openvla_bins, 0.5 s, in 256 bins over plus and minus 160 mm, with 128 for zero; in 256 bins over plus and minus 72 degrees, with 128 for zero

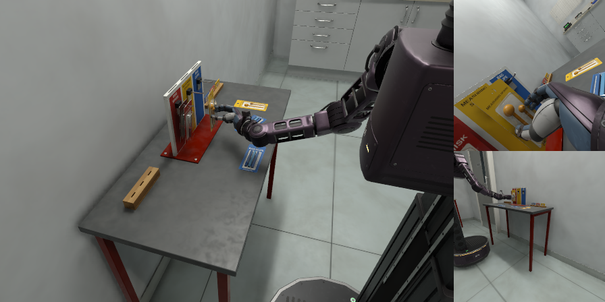R -41 -140 1064, -97 -10 21, 23 -62 75, 37, tips 13 14 104, 20 63 105, 5 63 105, -9 35 47, -18 35 43. Base. Camera 1459, -1 -78 -62

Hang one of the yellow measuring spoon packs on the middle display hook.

126 125 134 127 131 134 70 128 128 128 128 128 128 128 128 128 128 128 128 128 128 128 128 128 128
